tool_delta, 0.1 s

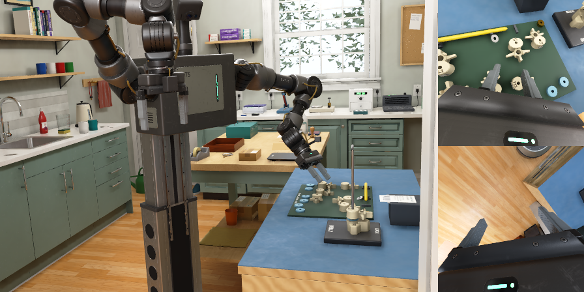R -143 147 1178, 0 100 0, 74 0 67, 110. L 390 486 1834, 49 71 -51, -72 0 -69, 45. Base. Camera 577, -1 18 98, 100 5 0

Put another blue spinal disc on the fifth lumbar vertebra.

R500501500500500500500 L450471465499501501500 B500500500
